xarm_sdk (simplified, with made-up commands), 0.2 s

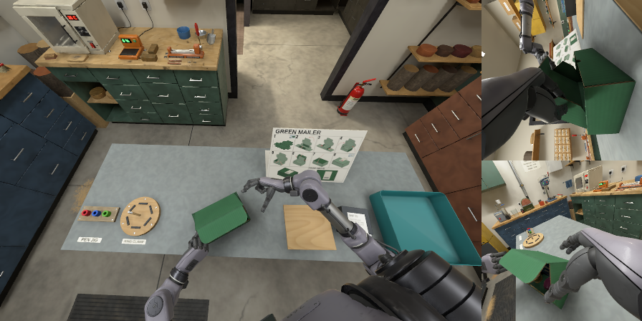R 336 -151 192, -21 76 -62, 96 26 0, 91, tips 15 -6 125, 25 100 126, 5 100 126, -11 40 65, -27 38 60. L 334 102 114, 88 -31 -35, 20 93 -30, 0, tips 15 -43 122, 21 -54 124, 5 -56 124, -12 -43 55, -28 -40 51. Base. Camera 217 -29 838, 41 -21 -89, -46 -89 0
right.set_servo_cartesian([335.5, -150.9, 192.0, -179.6, -52.0, 104.9])
right.set_gripper_position(808)
right.move_thumb(14.8, -6.3, 124.7)
right.move_index(25.4, 100.1, 125.6)
right.move_middle(5.0, 99.8, 125.6)
right.move_ring(-11.3, 40.4, 65.5)
right.move_little(-27.1, 37.7, 59.7)
left.set_servo_cartesian([334.0, 102.0, 113.6, -138.9, 62.4, -154.7])
left.set_gripper_position(0)
left.move_thumb(14.6, -43.1, 121.5)
left.move_index(21.0, -53.8, 124.1)
left.move_middle(5.0, -56.3, 124.4)
left.move_ring(-11.8, -43.0, 55.4)
left.move_little(-27.8, -40.3, 50.6)
base.move(0.0, 0.0, 0.0)

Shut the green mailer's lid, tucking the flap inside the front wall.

right.set_servo_cartesian([342.8, -146.2, 200.5, -162.4, -58.1, 84.1])
right.set_gripper_position(805)
right.move_thumb(14.9, -6.4, 124.8)
right.move_index(25.4, 100.0, 125.6)
right.move_middle(5.0, 100.0, 125.6)
right.move_ring(-11.5, 40.6, 65.4)
right.move_little(-27.1, 37.7, 59.8)
left.set_servo_cartesian([334.3, 101.7, 112.2, -138.9, 62.0, -154.8])
left.move_thumb(22.9, -65.3, 110.4)
left.move_index(20.1, -35.4, 114.6)
left.move_middle(5.0, -42.0, 116.7)
left.move_ring(-11.6, -42.7, 55.8)
left.move_little(-27.5, -39.9, 51.0)
